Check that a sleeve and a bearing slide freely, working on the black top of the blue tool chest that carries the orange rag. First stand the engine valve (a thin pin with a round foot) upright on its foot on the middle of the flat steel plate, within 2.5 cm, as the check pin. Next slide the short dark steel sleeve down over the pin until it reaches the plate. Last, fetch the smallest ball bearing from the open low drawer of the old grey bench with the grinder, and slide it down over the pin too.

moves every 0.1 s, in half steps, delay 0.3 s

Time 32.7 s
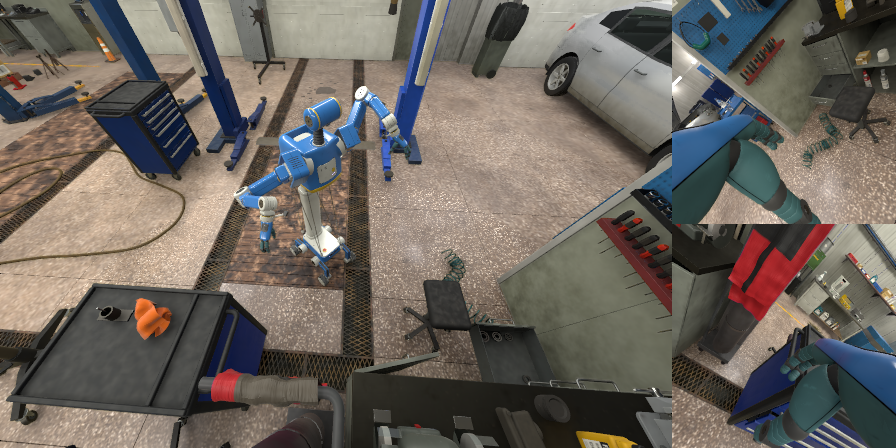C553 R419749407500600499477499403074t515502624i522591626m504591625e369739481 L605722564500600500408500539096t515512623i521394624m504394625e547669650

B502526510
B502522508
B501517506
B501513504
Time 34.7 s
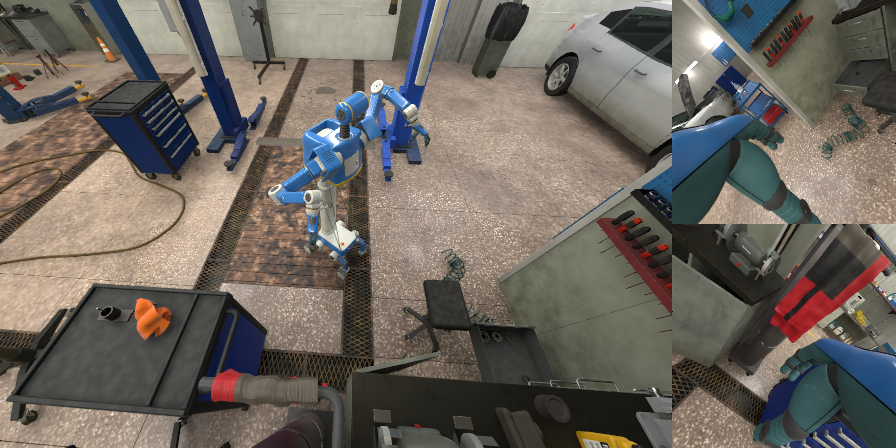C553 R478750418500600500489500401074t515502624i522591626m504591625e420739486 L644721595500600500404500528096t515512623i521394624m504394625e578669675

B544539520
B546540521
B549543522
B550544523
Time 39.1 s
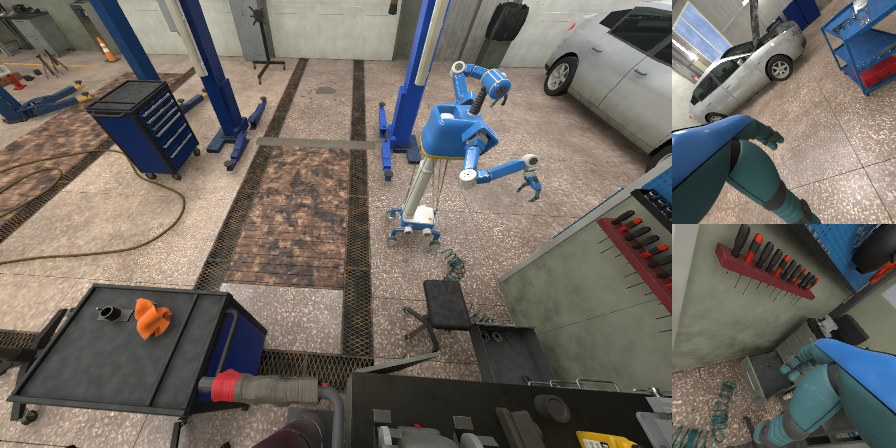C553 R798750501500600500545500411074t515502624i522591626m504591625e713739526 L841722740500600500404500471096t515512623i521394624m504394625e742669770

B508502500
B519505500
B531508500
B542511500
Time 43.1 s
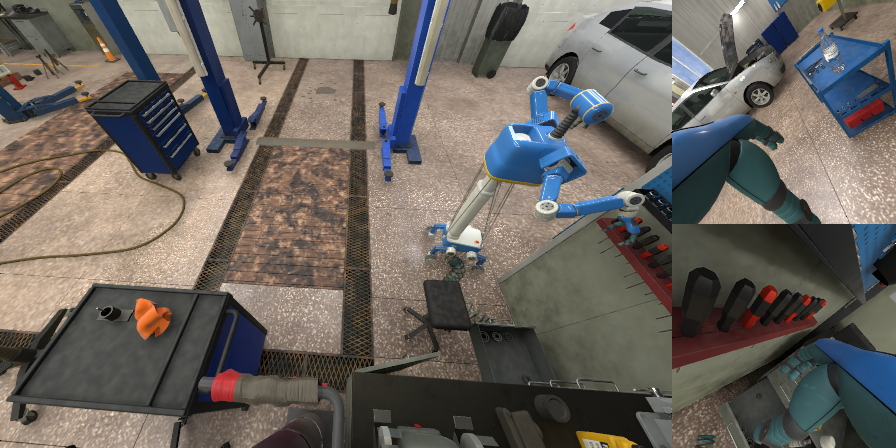C553 R881749424500600499532499405074t515502624i522591626m504591625e799739460 L958722654500600500401500485096t515512623i521394624m504394625e863669697

B491439500
B490436500
B489435500
B489435500
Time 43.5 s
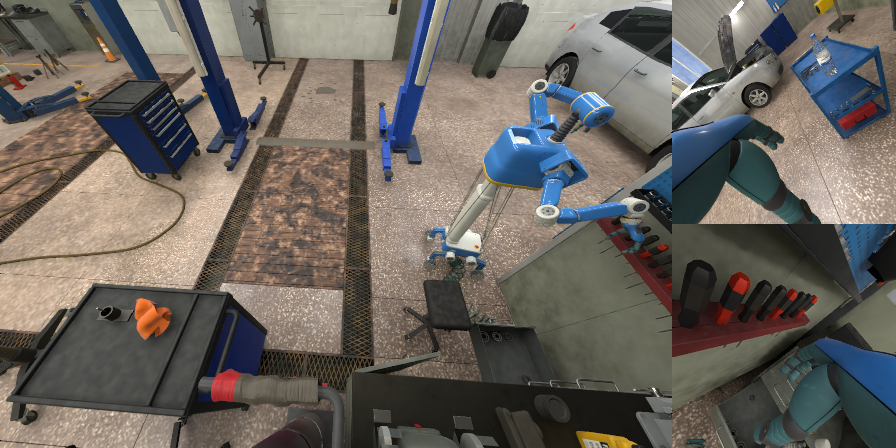C553 R875748411500600499531499405074t515502624i522591626m504591625e791739443 L952723642500600499401500485096t515512623i521394624m504394625e856669680

B490437500
B491440501
B492446501
B493454500
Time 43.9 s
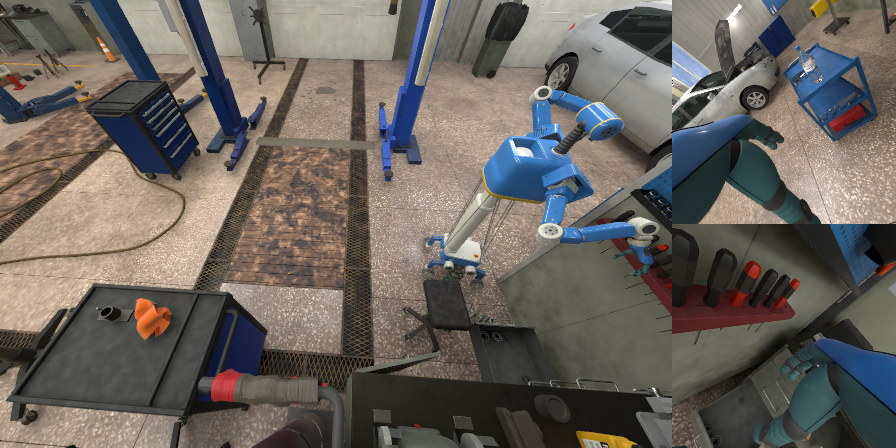C553 R861750378500600500531500405074t515502624i522591626m504591625e780739416 L938721609500600500401500485096t515512623i521394624m504394625e845669654

B494462499
B496472500
B497483500
B499492501
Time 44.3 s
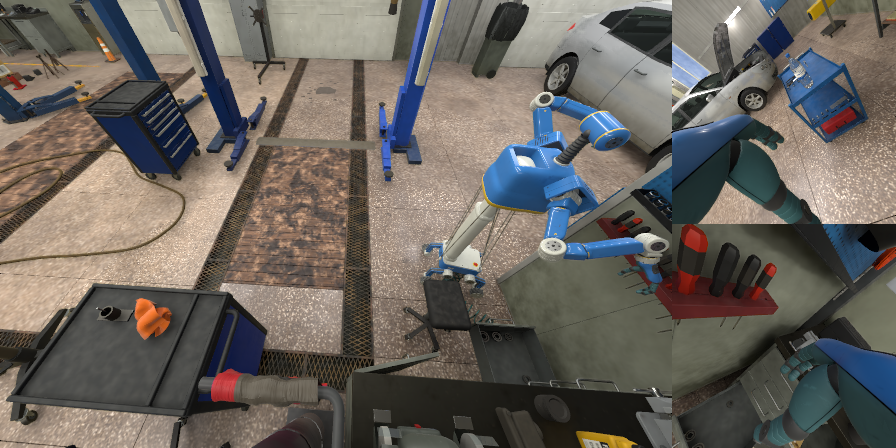C553 R852750356500600500532500405074t515502624i522591626m504591625e771739395 L929721587500600501401500485096t515512623i521394624m504394625e835669632

B501487505
B503473511
B503462514
B503465513
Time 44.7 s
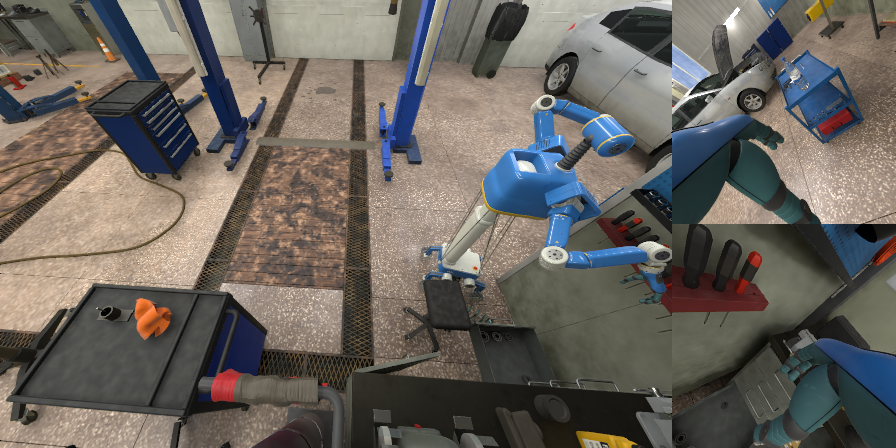C553 R849750348500600500532500405074t515502624i522591626m504591625e768739387 L925721579500600501401500485096t515512623i521394624m504394625e832669624

B502478508
hold
hold
hold
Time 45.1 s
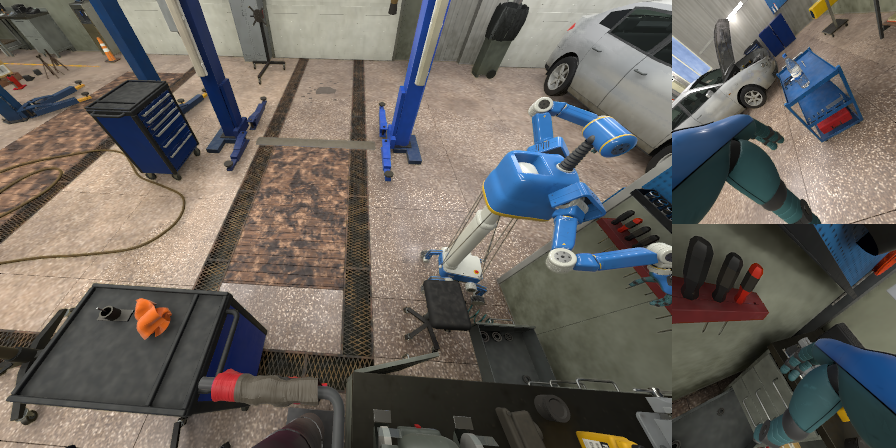C553 R854748342500600499535499406074t515502624i522591626m504591625e771739373 L922723575500600499402500481096t515512623i521394624m504394625e826669613

hold
hold
hold
hold
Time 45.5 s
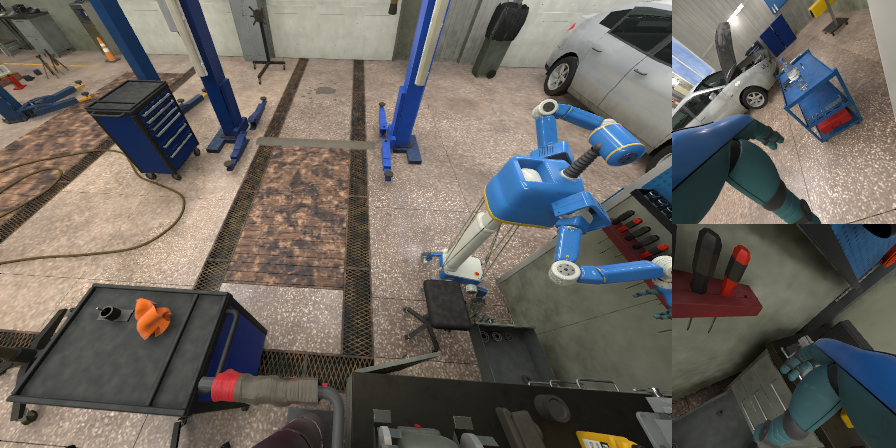C553 R853752332500600501535501406074t515502624i522591626m504591625e771739370 L920720565500600502402501481096t515512623i521394624m504394625e825669610

hold
hold
hold
hold
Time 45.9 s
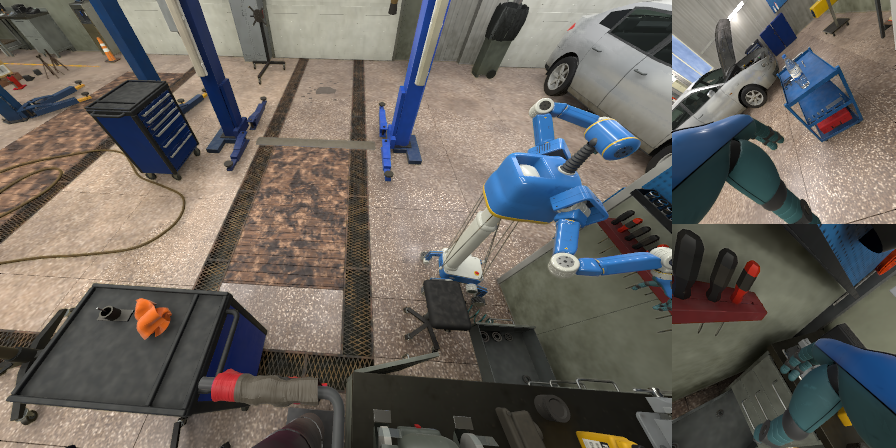C553 R854749339500600499535499406074t515502624i522591626m504591625e771739371 L921722573500600499402500481096t515512623i521394624m504394625e826669611

R499496510 L500502512
R501500509e500508500 L499508510e500508500
R499510506e500516500 L499516506e500516500
R498522501e502524499 L498522501e500526500
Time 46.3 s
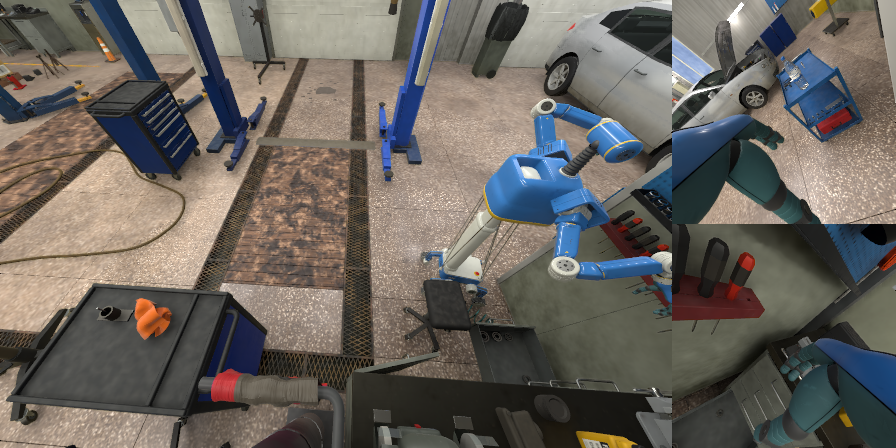C553 R853750336500600500535500406074t515502624i522591626m504591625e771739371 L921721569500600501402500481096t515512623i521394624m504394625e825669611

R497530499e500532500 L499528498e500532500
R499538498e500538500 L499536498e500540500
R500544500e500544500 L497542499e500544500
R498550501e498548501 L498550501e500546500
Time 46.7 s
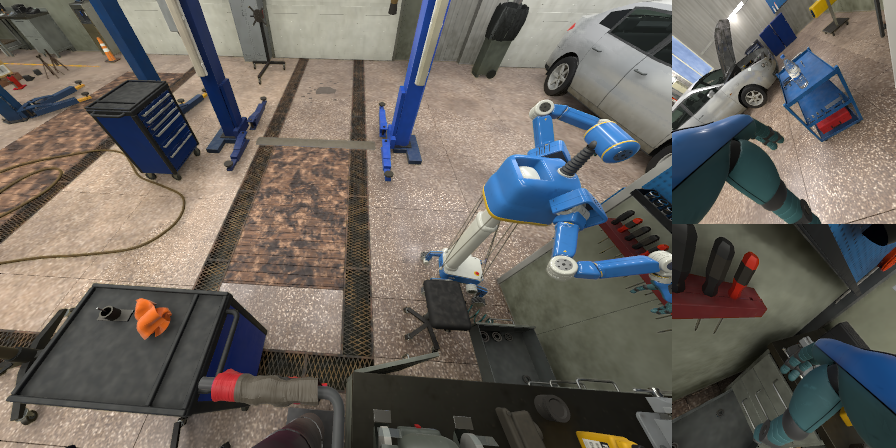C553 R854752338500600499535499406074t515502624i522591626m504591625e771742371 L921725571500600500402500481096t515512623i521394624m504394625e826672611

R499552503e498552504 L499554503e500546500
R499550503e497550502 L498554504e500546500
R499544503e498546501 L497546502e500544500
R498538501e500542500 L498540501e500544500
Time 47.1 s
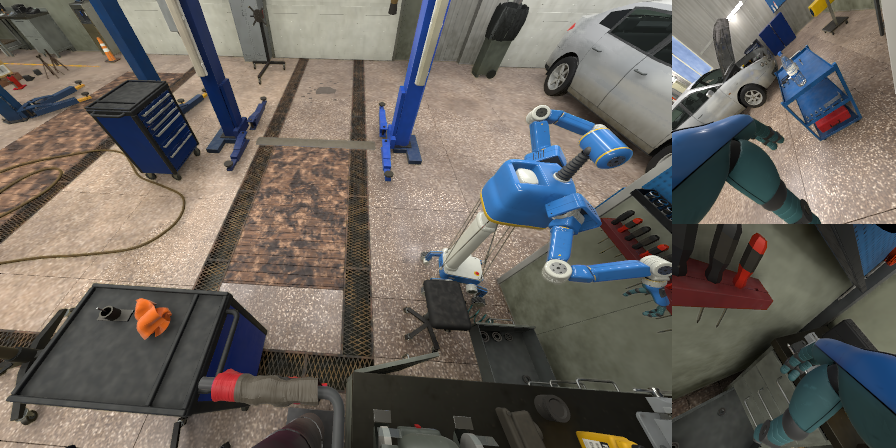C553 R854761337500600500535500406074t515502624i522591626m504591625e771750371 L921733570500600500402500481096t515512623i521394624m504394625e826680611

R498538501e500544500 L498538501e500544500
R498540501e500544500 L498542501e500544500
R498542501e500544500 L498540501e500544500
R498542501e498544501 L499542503e500544500
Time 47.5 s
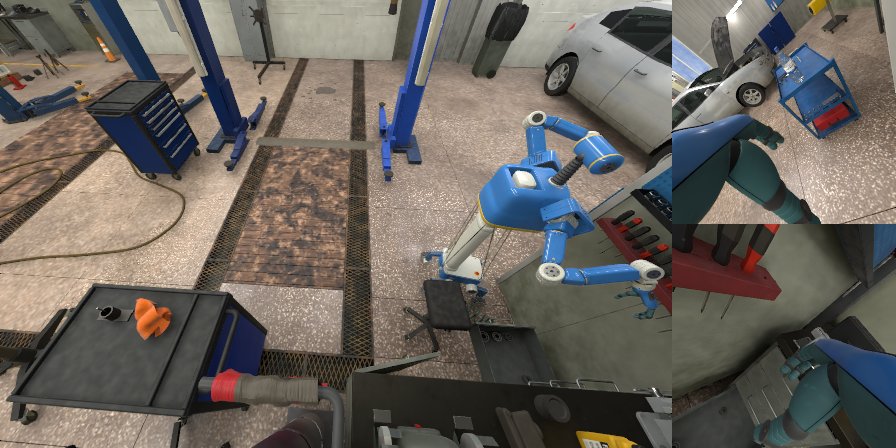C553 R854771337500600500535500406074t515502624i522591626m504591625e770760372 L921744571500600500402500481096t515512623i521394624m504394625e826689611

R498542501e500544500 L499542503e500544500
R497540502e500544500 L499542503e500544500
R498542501e500544500 L498542501e500544500
R499542503e500544500 L498542501e500544500
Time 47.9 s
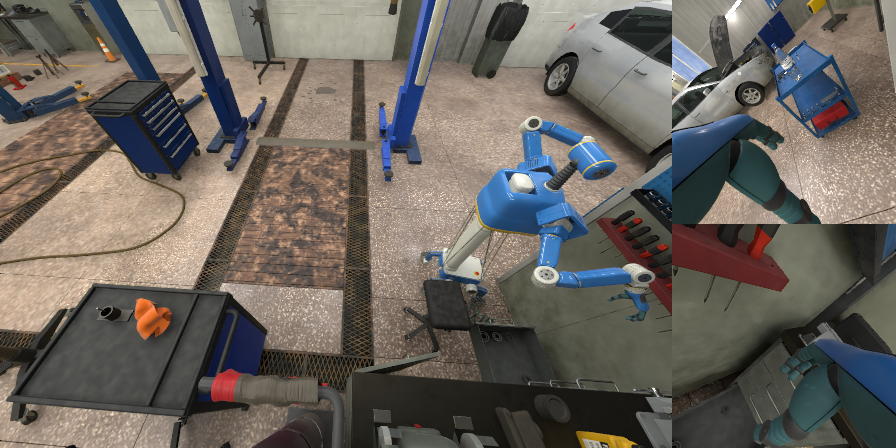C553 R854780337500600500535500406074t515502624i522591626m504591625e770769372 L921752571500600500402500481096t515512623i521394624m504394625e826698611

R499540503e500544500 L498542501e500544500
R499540503e500544500 L498542501e500546500
R498542501e500546500 L498544501e500546500
R498542501e500546500 L498544501e500546500
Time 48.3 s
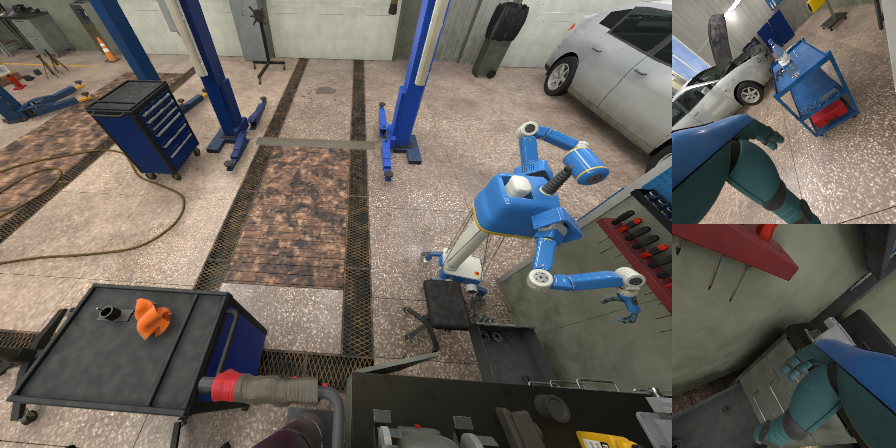C553 R854789337500600500535500406074t515502624i522591626m504591625e770777372 L921761571500600500402500481096t515512623i521394624m504394625e826706611

R498540501e500546500 L498542504e498546501
R498542501e500544500 L498544504e500544500
R498540501e500542500 L498542501e500542500
R498540501e500542500 L498540501e500542500
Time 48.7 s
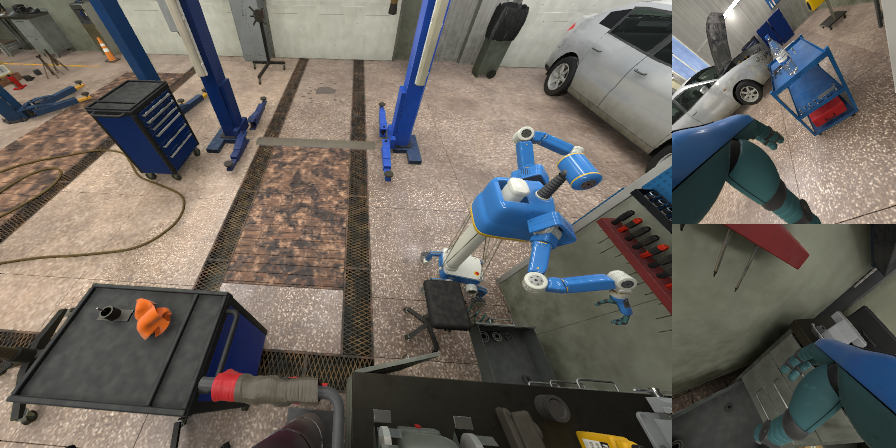C553 R854798337500600500535500406074t515502624i522591626m504591625e770786372 L921770570500600500402500481096t515512623i521394624m504394625e826715611

R498538501e502542499 L498536501e500544500
R498540501e500544500 L498540501e500544500
R499540503e500544500 L498542501e500544500
R499542503e500544500 L498542501e500544500
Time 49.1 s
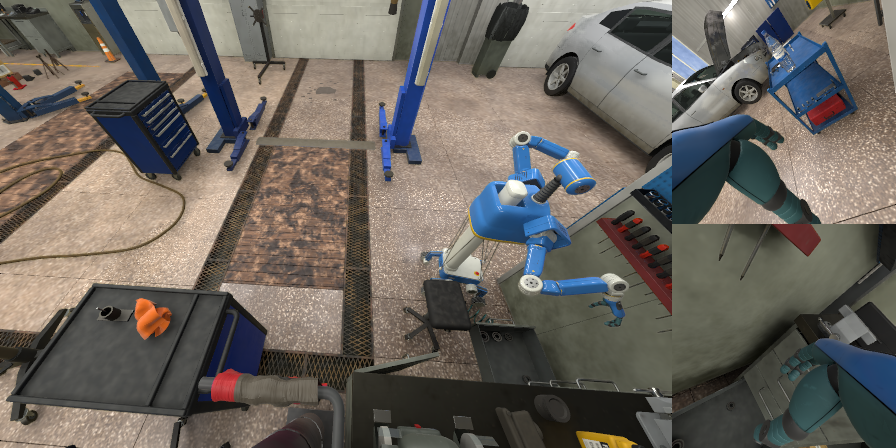C553 R854807337500600500535500406074t515502624i522591626m504591625e770795372 L921779571500600500402500481096t515512623i521394624m504394625e826724611

R498544501e500544500 L499544503e500544500
R498540501e500544500 L499540503e500544500
R498540501e500544500 L498540501e500544500
R498540501e502544499 L498540501e500544500
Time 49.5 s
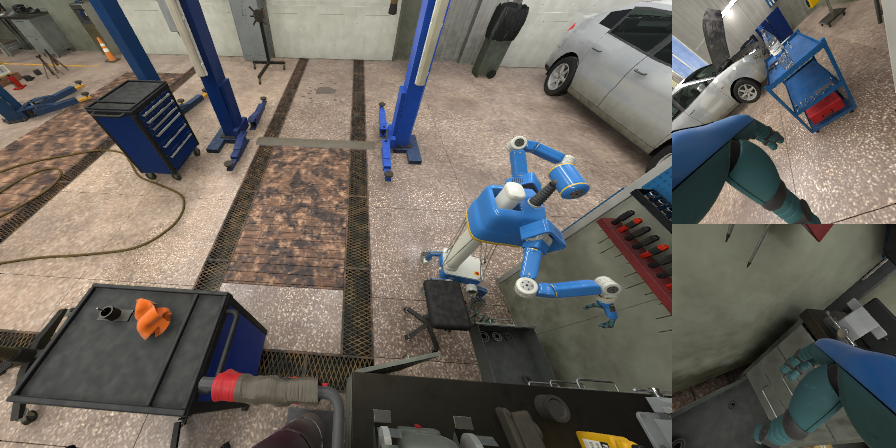C553 R854815337500600500535500406074t515502624i522591626m504591625e771804372 L921787571500600500402500481096t515512623i521394624m504394625e826733611

R498542501e500544500 L498544501e500544500
R498542501e500544500 L498544501e500544500
R499538503e502542499 L498540501e500544500
R499532503e502540496 L498532501e500544500
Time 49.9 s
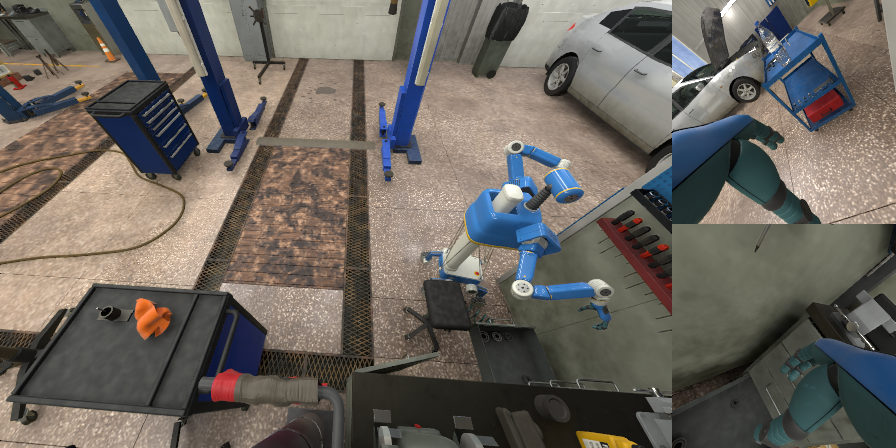C553 R854824337500600500535500406074t515502624i522591626m504591625e770813372 L921796571500600500402500481096t515512623i521394624m504394625e826742611

R498524501e504534495 L499524503e500540500
R500514500e503522498 L499516503e500526500
R500506500 L498508501e500512500
hold
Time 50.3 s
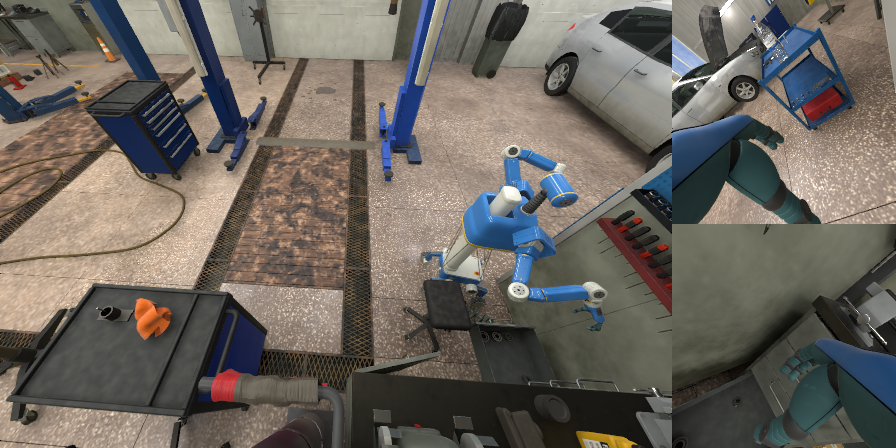C553 R854832337500600500535500406074t515502624i522591626m504591625e771821371 L921804571500600500402500481096t515512623i521394624m504394625e826750611

hold
hold
L499500503
R498504501 L499504503
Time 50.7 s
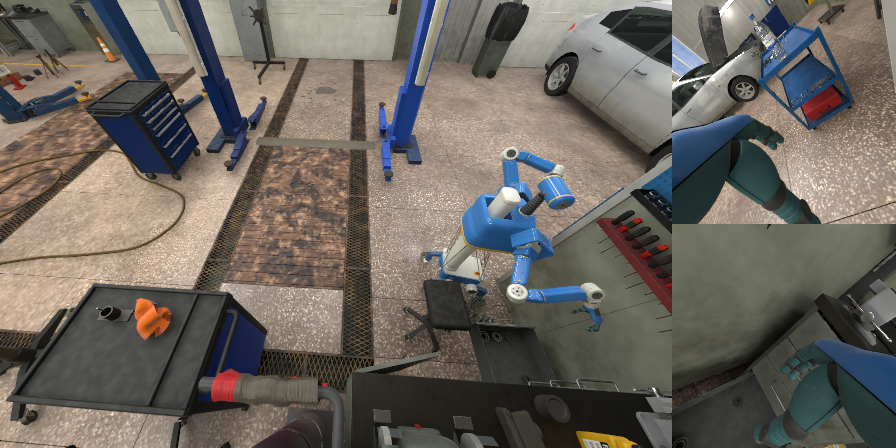C553 R854834337500600500535500406074t515502624i522591626m504591625e771824371 L921806571500600500402500481096t515512623i521394624m504394625e825754611

R498510501e498512501 L499510503e500510500
R498518501e500520500 L498520501e500522500
R498526501e500530500 L498528501e500532500
R498532501e500536500 L500532500e500536500
R498540501e500542500 L500540500e500542500
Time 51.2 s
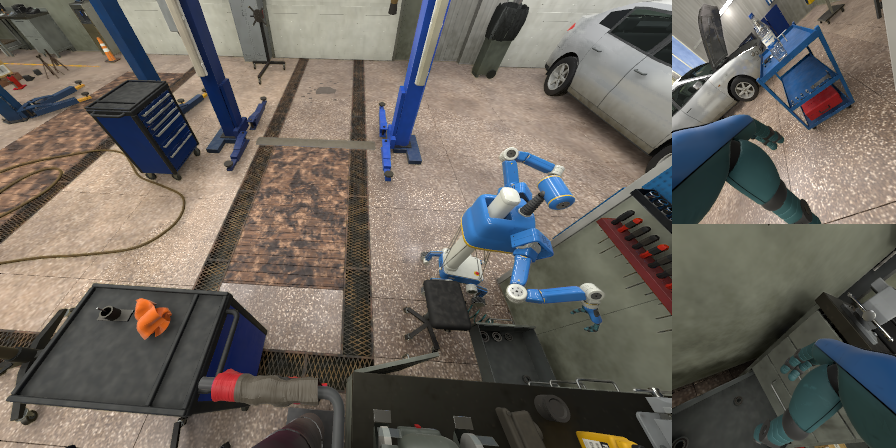C553 R854836337500600500535500406074t515502624i522591626m504591625e771825371 L921808571500600500402500481096t515512623i521394624m504394625e825754611

R499546503e498548501 L498548501e500546500
R499554503e497550502 L498556501e500546500
R498552501e497548502 L498552501e500546500
R498548501e498548501 L498548501e500546500
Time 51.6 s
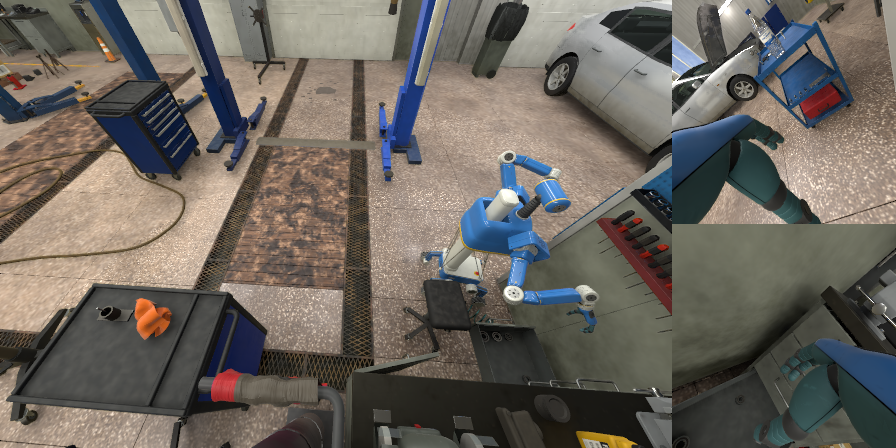C553 R854844337500600500535500406074t515502624i522591626m504591625e771832371 L921816571500600500402500481096t515512623i521394624m504394625e826761611

R500542500e502546499 L498544501e500546500
R501542502e502546499 L499542503e500546500
R498542501e500546500 L499542503e500546500
R498544501e500546500 L498544501e500546500
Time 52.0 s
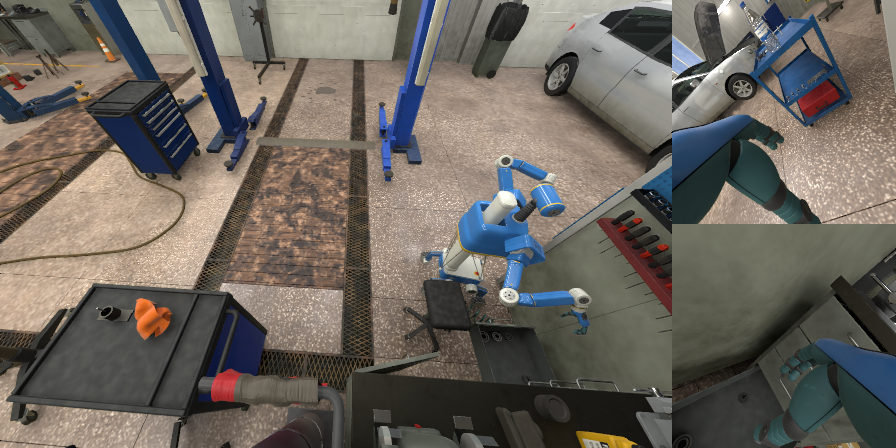C553 R854854337500600500535500406074t515502624i522591626m504591625e770842372 L921826571500600500402500481096t515512623i521394624m504394625e826771611

R498544501e500546500 L498546501e500546500
R498542501e500546500 L498544501e500546500
R498544501e500546500 L498544501e500546500
R498542501e500546500 L498544501e500546500
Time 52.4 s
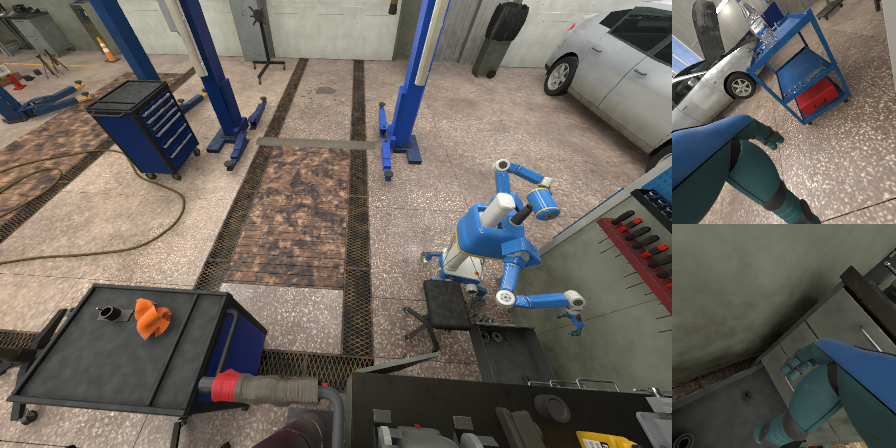C553 R854863337500600500535500406074t515502624i522591626m504591625e770851372 L921835571500600500402500481096t515512623i521394624m504394625e826780611

R501542502e502544499 L498542501e500546500
R501542502e500546500 L500544500e500544500
R498544501e500546500 L500544500e500544500
R498542501e500546500 L498542501e500546500
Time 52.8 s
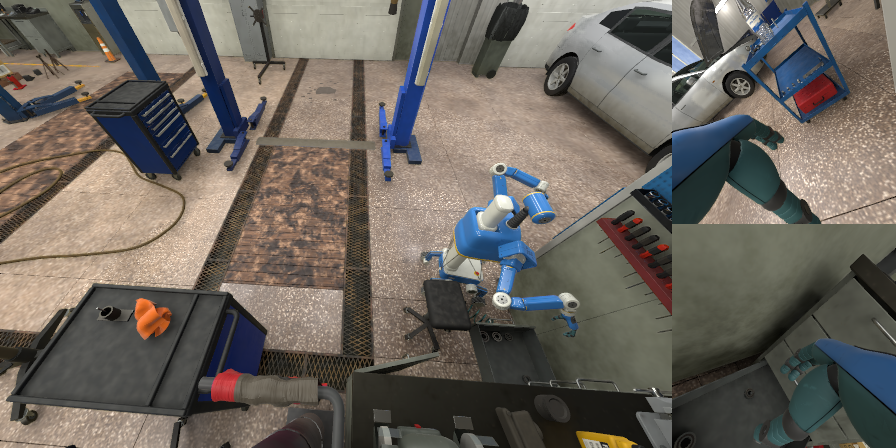C553 R854873337500600500535500406074t515502624i522591626m504591625e770860372 L921845571500600500402500481096t515512623i521394624m504394625e826789611

R498542501e500546500 L499544503e500546500
R498542501e500546500 L499544503e500546500
R498544501e500546500 L498546501e500546500
R500542500e500544500 L498542501e500546500
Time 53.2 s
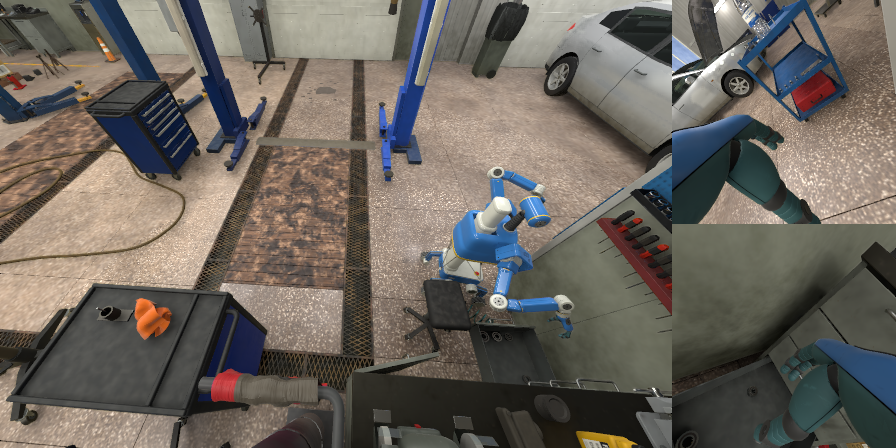C553 R854882337500600500535500406074t515502624i522591626m504591625e770869372 L921854571500600500402500481096t515512623i521394624m504394625e826798611

R500542500e500544500 L498544501e500546500
R500544500e500544500 L500544500e500546500
R498544501e500548500 L500544500e500546500
R498542501e500546500 L498542501e500546500
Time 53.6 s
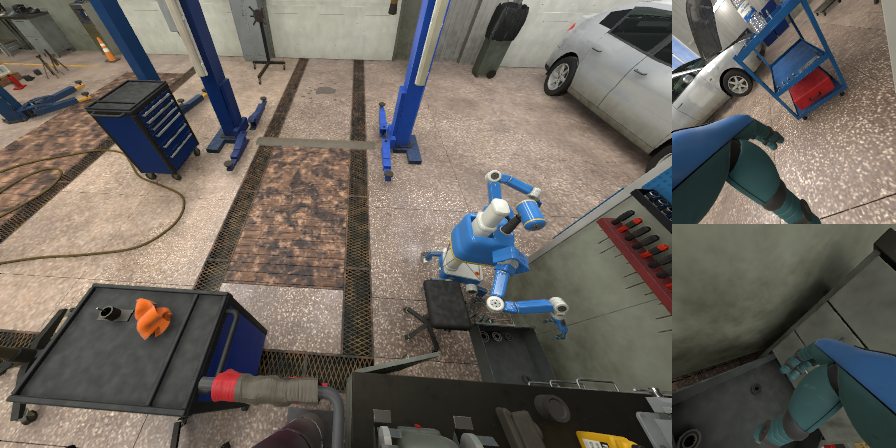C553 R854891337500600500535500406074t515502624i522591626m504591625e770878372 L921863571500600500402500481096t515512623i521394624m504394625e826807611

R498540501e502546499 L499542503e500546500
R499544503e500546500 L498546501e500546500
R501544502e500546500 L498546501e500546500
R500542500e500544500 L498542501e500544500
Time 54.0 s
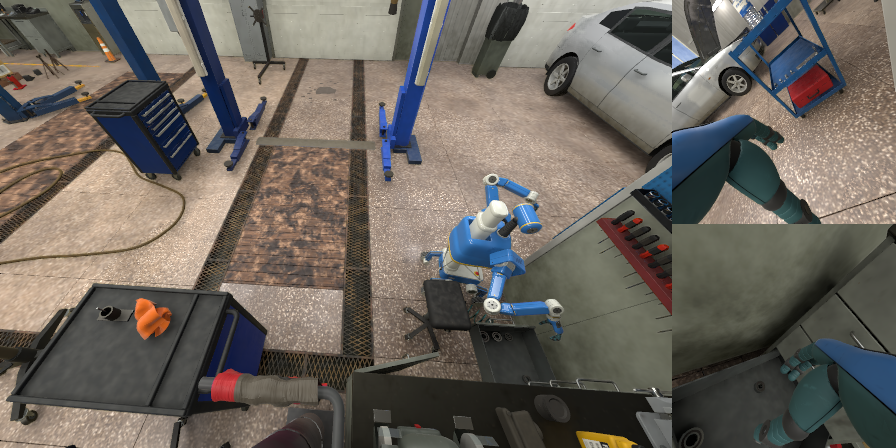C553 R854900337500600500535500406074t515502624i522591626m504591625e770887372 L921872571500600500402500481096t515512623i521394624m504394625e826816611

R498540501e500544500 L498542501e500544500
R498540501e500544500 L500540500e500544500
R498540501e502544499 L500540500e500546500
R500536500e503544498 L501536502e500548500
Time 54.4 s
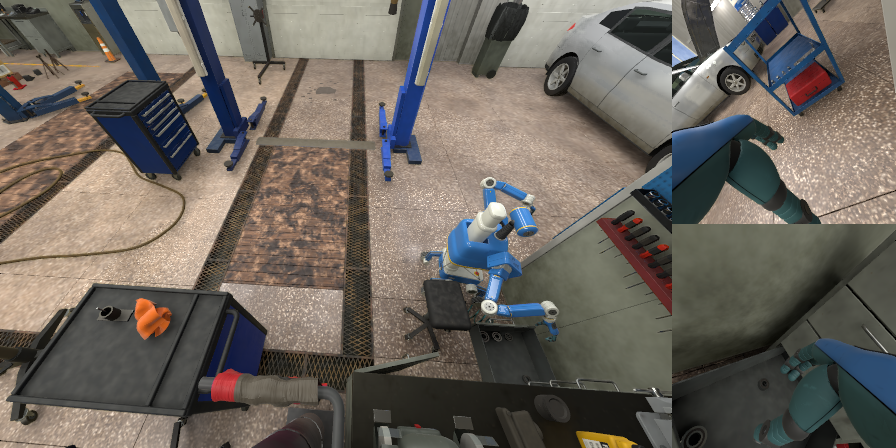C553 R854908337500600500535500406074t515502624i522591626m504591625e770896372 L921880571500600500402500481096t515512623i521394624m504394625e826825611

R500528500e505538497 L499530503e498544501
R500520500e503528498 L498522501e498530501
R498512501e500516500 L498514501e500516500
hold
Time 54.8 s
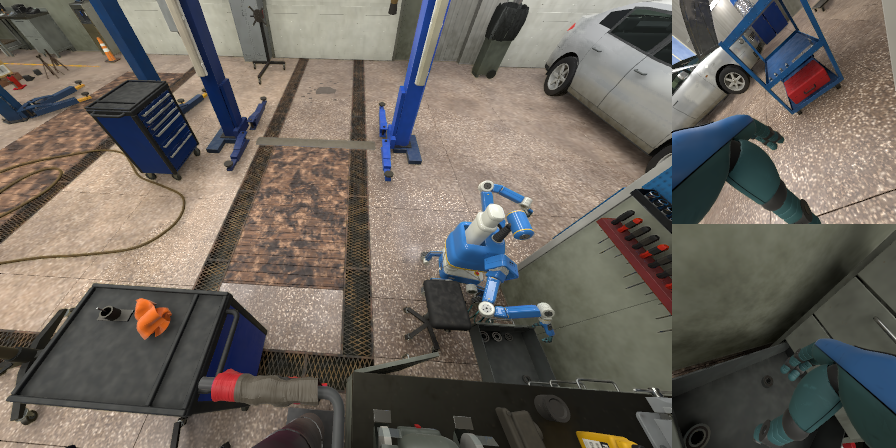C553 R854917337500600500535500406074t515502624i522591626m504591625e771905371 L921889571500600500402500481096t515512623i521394624m504394625e826835611

hold
hold
hold
R500508488m500501500
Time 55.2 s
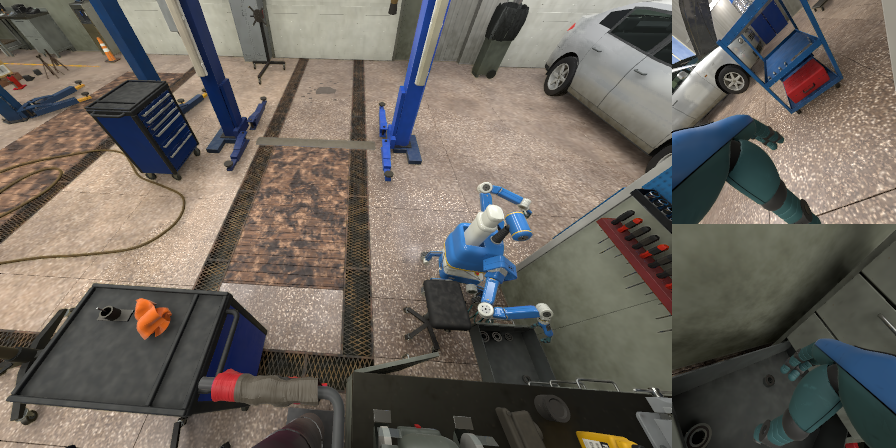C553 R854919337500600500535500406074t515502624i522591626m504591625e771909371 L921891571500600500402500481096t515512623i521394624m504394625e825839611

R503516475498502501500
R504530453497504499500
R505540433497506499500
R506550419496506500500
R508554410496506500500
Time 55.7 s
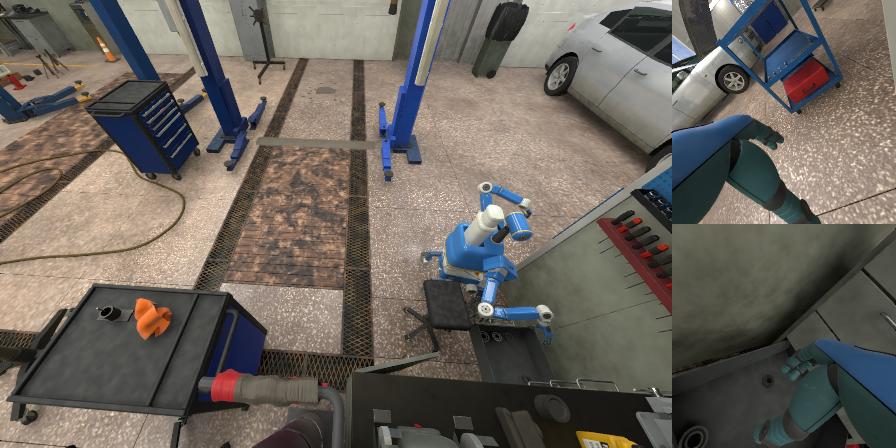C553 R854922334500600499535499406074t515502624i522591626m504591625e771909371 L921892571500600500402500481096t515512623i521394624m504394625e825839611

R508556408494506499500e522514493
R508556408494506499500
R508562410493506500500
R507566418493506500500
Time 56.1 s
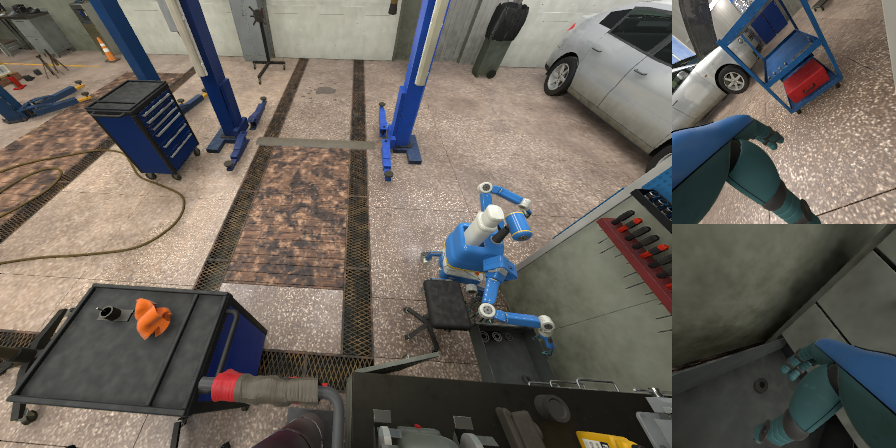C553 R855932317499600497531498405074t515502624i522591626m504592625e773909370 L921892571500600500402500481096t515512623i521394624m504394625e825839611

R507576427492506498500
R507584439492504498500e529534501
R505596455492504498500e526544507
R504602472490502499500e522550512
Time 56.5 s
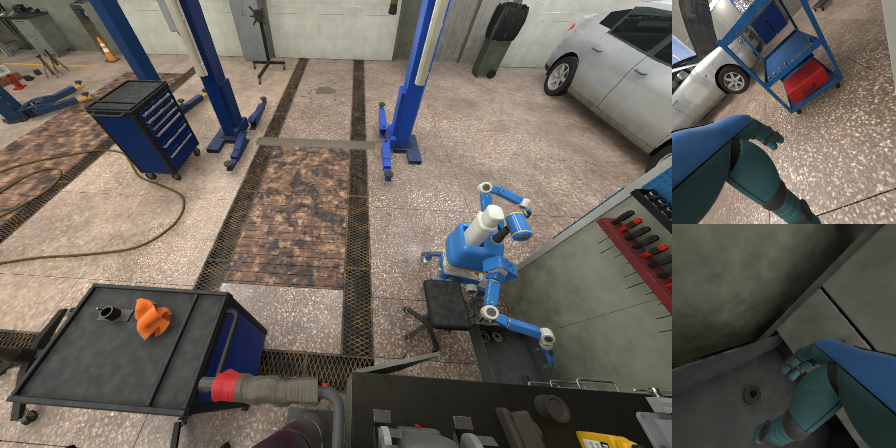C553 R857945300499600494527494404074t515502624i522591626m504592625e778911368 L921892571500600500402500481096t515512623i521394624m504394625e825839611

R501608487490500499500e513550518
R501606494490500499500e513552520
R501600490493500500500e521548518
R498590478493500500500e528542515
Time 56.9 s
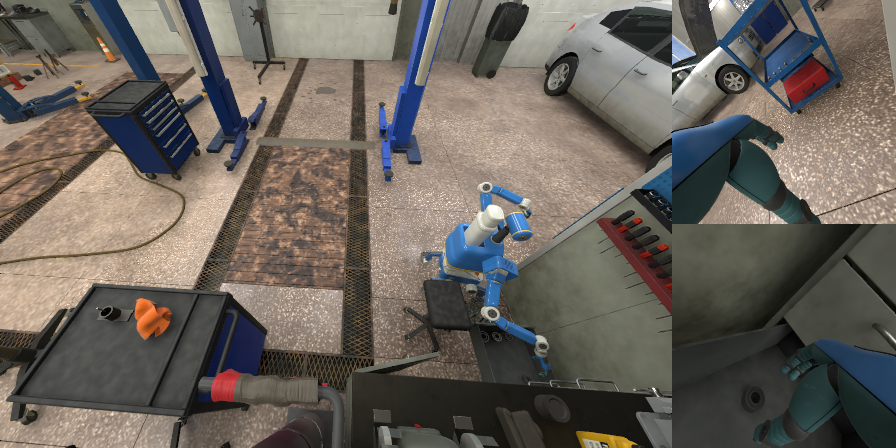C553 R857965291499599488525489404075t515502624i522591626m504592625e783919369 L921892571500600500402500481096t515512623i521394624m504394625e825839611

R498572463493500500500
R496554453493500500500
R497532454
R498516463497500499500
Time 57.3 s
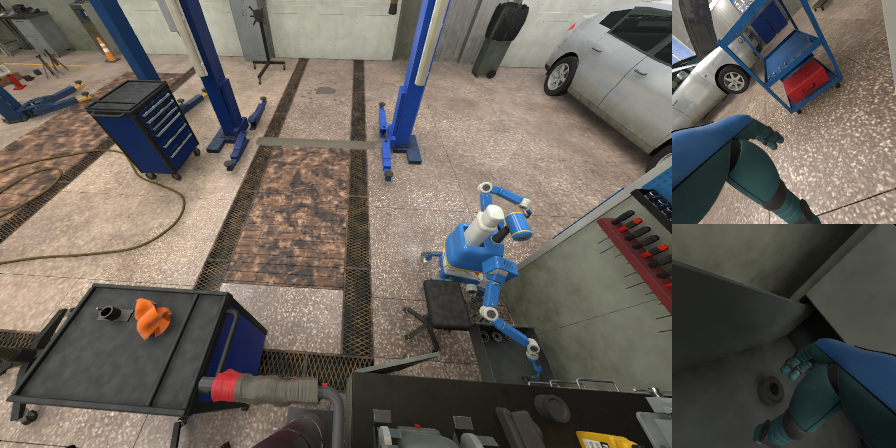C553 R857985288499599484525484404075t515502624i522591626m504592625e787928373 L921892571500600500402500481096t515512623i521394624m504394625e825839611

R499504479
R499498491
hold
hold
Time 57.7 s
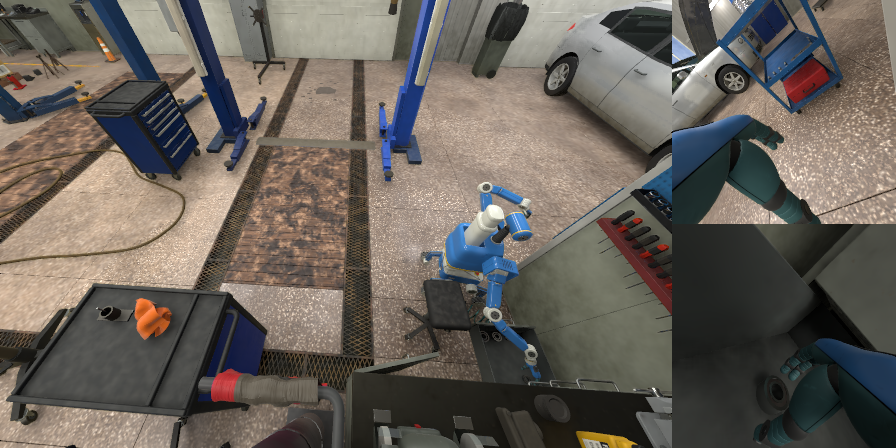C553 R857991279499598481525482405075t515502624i522591626m504592625e795930372 L921892571500600500402500481096t515512623i521394624m504394625e825839611

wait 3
R500496500
hold
hold
R501504490504500500500
R501510478509500499500t500505500i500496500m500495500
R501516476513500499500e543482482
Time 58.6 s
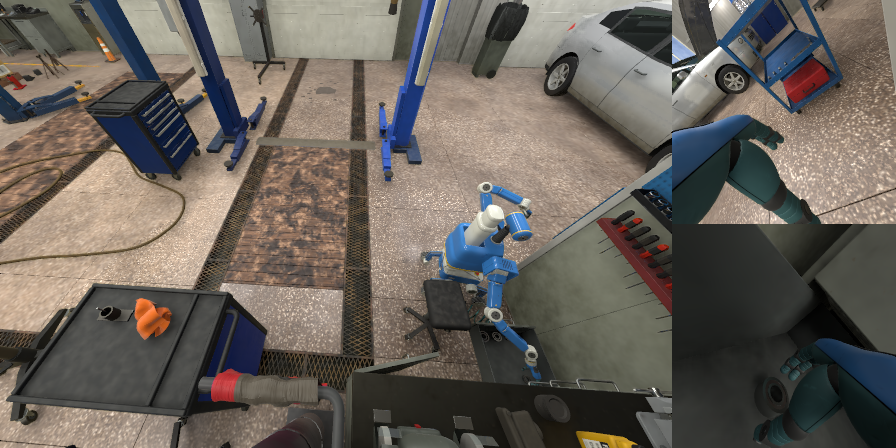C553 R857991279499598481525482405075t515502624i522591626m504592625e796930371 L921892571500600500402500481096t515512623i521394624m504394625e825839611

R499518479515500498500e543480482
R499514487513500499500t500504500e540482484
R500512493512500500500t500509500i499495500m500497500e532488491
Rt500500501i500499500m501500500e518492496
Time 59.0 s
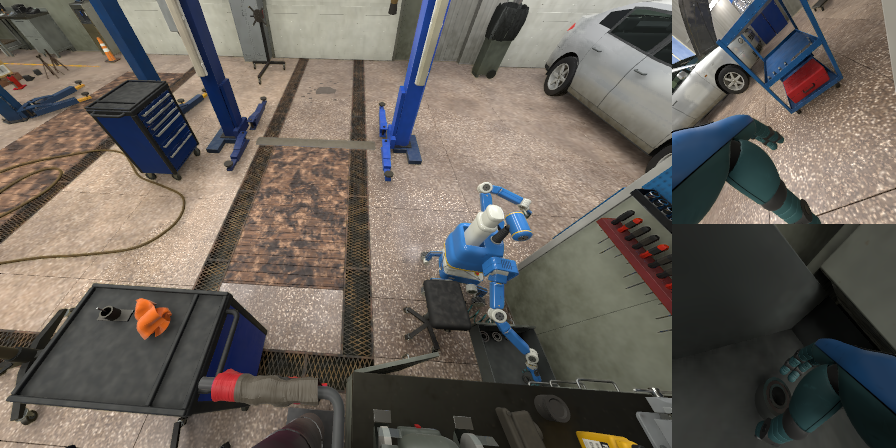C553 R857995275499599488525488404067t515506624i521588626m504588625e801928369 L921892571500600500402500481096t515512623i521394624m504394625e825839611

R499500498t500498500
Rm500501500
Rt500502499i500496499m500495500
R499500503t500504500i500496500
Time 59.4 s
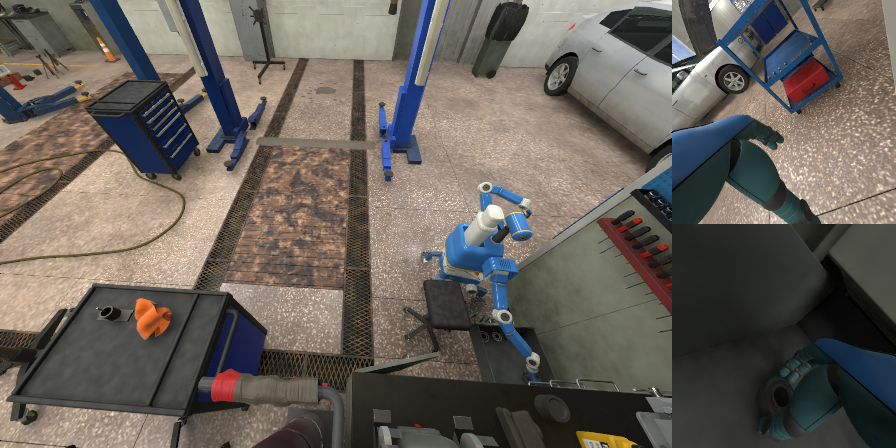C553 R857997274500600494525495403061t515510625i521585626m504586625e808925367 L921892571500600500402500481096t515512623i521394624m504394625e825839611

Rt500505500i500495500m500495500
Rt500505500i500495500m500495500
Rt500505500i500495500m500495500
Rt500505500i500495500m500495500
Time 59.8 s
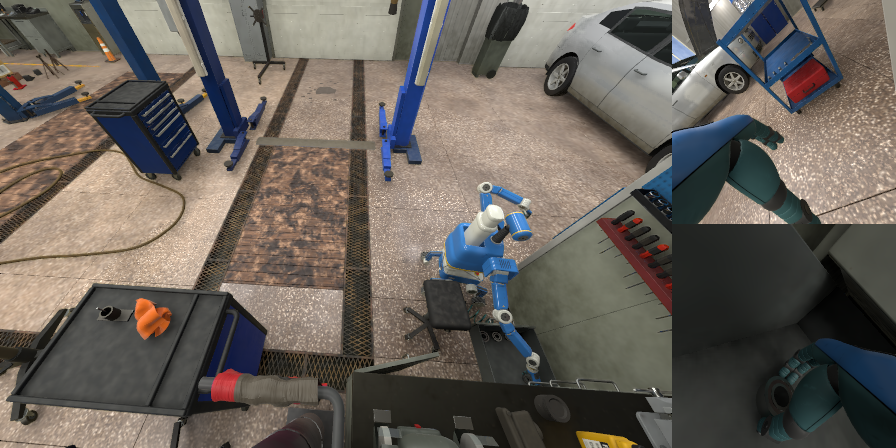C553 R857997274500600495525495403058t515509624i521583625m504582625e808925367 L921892571500600500402500481096t515512623i521394624m504394625e825839611

Rt500505500i500495500m500495500
Rt500505500i500495500m500495500
Rt500501500i500499500m499500500
Rt501510499i500495499m500498499
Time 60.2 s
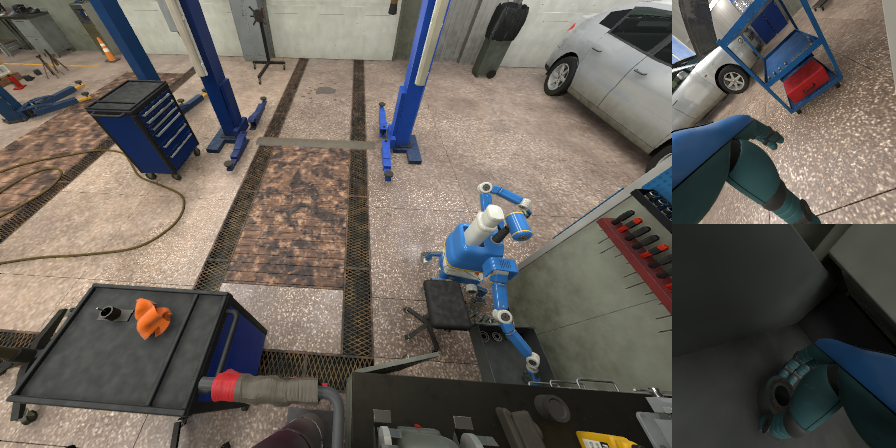C553 R857997274499600495525495403050t515512624i521577625m504577625e808925367 L921892571500600500402500481096t515512623i521394624m504394625e825839611

Rt501519497i499490498m500496498
Rt502526496i499485497m501493498
Rt502524496
Rt502525495i500484496m500491498
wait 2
R500486507497500499500i499484497
R500474519493500500500
R500464533483500499500
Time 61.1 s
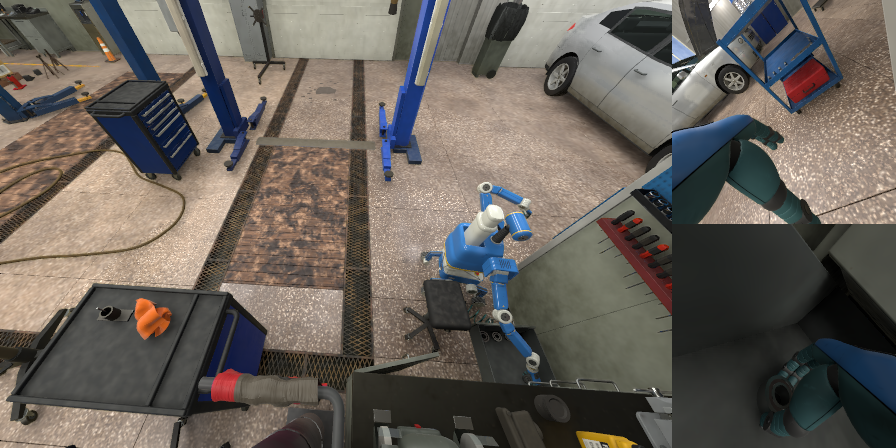C553 R857997274499600495525495403045t515515624i522574625m504574625e808925367 L921892571500600500402500481096t515512623i521394624m504394625e825839611

R501456547476500499500
R501444566
R503428573e424478510
R503408557504500500500e444458497
